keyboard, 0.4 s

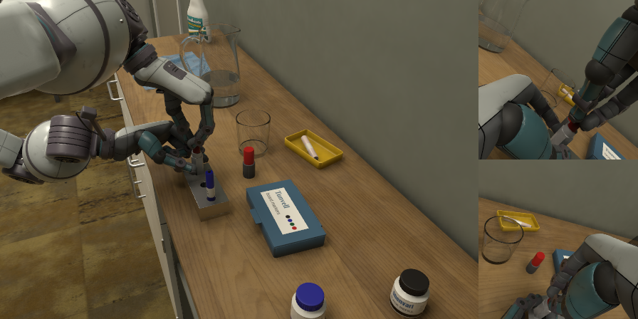R -104 432 687, 0 100 0, 97 0 -23, 0, tips 23 52 153, 34 68 154, 9 63 154. L -106 497 687, 82 38 -43, -46 -1 -89, 8, tips 23 -39 153, 25 -79 155, 9 -56 78. Base. Camera 556, -1 58 81, 100 2 0

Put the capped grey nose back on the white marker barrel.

R> d20 r17 w5 q6 z40 thumb 0 -15 0 index -1 13 0 middle 0 16 0 L> a4 r2 w3 z8 thumb 0 9 0 index -1 -8 0 middle 0 1 4
